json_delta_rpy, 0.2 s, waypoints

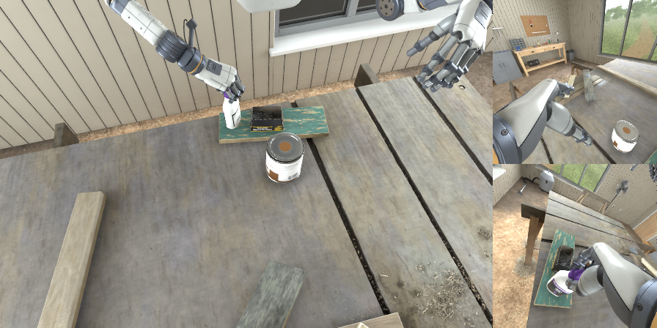R 290 -188 892, -13 14 -98, 41 91 8, 21, tips 15 28 124, 21 61 125, 4 66 126, -12 59 121, -27 61 109. L 560 164 1131, -2 -61 -79, -90 36 -25, 96, tips 15 12 123, 21 -106 124, 4 -106 125, -13 -107 122, -28 -104 102. Camera 982 -259 1572, -53 8 -84, 22 97 -5

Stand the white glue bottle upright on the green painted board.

{"right": {"position": {"x": 0.3, "y": 0.3, "z": 1.2}, "rotation": {"roll": 0.0, "pitch": 0.0, "yaw": -0.1}, "grip": 0.07, "thumb": {"thumb_x": 1.0, "thumb_y": 12.8, "thumb_z": -3.3}, "index": {"index_x": -0.5, "index_y": -6.0, "index_z": -1.6}, "middle": {"middle_x": 0.8, "middle_y": -5.2, "middle_z": -1.9}, "little": {"little_x": -0.1, "little_y": 0.0, "little_z": 0.0}}, "left": {"position": {"x": -0.1, "y": 0.2, "z": 0.0}}}
